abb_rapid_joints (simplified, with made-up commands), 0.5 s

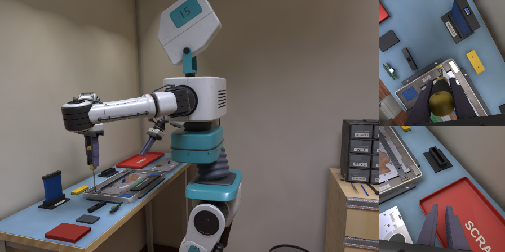R joints 2 44 3 114 -112 78 -33, 460 -275 72, 40 47 -78, 76 -65 0, 16. L joints 82 45 -79 107 -94 97 128, 440 193 152, 0 0 -100, 91 -41 0, 33. Torso joints 379. Base. Camera -278 1112 449, 30 -94 -14, -95 -30 -2
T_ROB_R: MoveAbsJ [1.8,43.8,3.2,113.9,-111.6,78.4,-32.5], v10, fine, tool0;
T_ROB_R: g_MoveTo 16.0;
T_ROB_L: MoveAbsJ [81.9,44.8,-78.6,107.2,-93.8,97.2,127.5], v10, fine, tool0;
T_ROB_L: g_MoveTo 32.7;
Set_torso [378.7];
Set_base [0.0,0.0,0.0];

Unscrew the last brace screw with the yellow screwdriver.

T_ROB_R: MoveAbsJ [1.9,43.9,3.1,113.8,-111.6,78.5,-32.5], v10, fine, tool0;
T_ROB_L: MoveAbsJ [80.5,44.9,-77.4,107.4,-94.6,97.5,163.3], v20, fine, tool0;
T_ROB_L: g_MoveTo 22.9;
Set_base [-0.1,0.1,0.0];
